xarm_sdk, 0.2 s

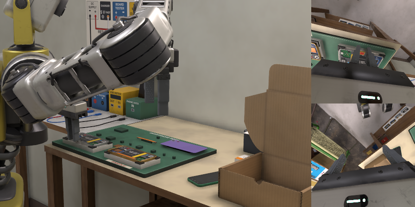R 300 -190 288, 0 0 -100, 0 100 0, 110. L 172 419 54, 5 3 -100, -52 85 0, 18. Base. Camera 50 -1222 521, 23 95 -21, 97 -23 0
right.set_servo_cartesian([300.3, -190.0, 288.2, 180.0, 0.0, 180.0])
right.set_gripper_position(850)
left.set_servo_cartesian([172.4, 418.5, 53.7, -179.9, 3.6, -148.4])
left.set_gripper_position(141)
base.move(0.0, 0.0, 0.0)

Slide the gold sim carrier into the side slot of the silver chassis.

right.set_servo_cartesian([300.3, -190.0, 288.0, 180.0, 0.0, 180.0])
left.set_servo_cartesian([170.7, 416.9, 50.1, -179.9, 3.5, -148.3])
left.set_gripper_position(113)
base.move(-0.1, 0.0, 0.0)
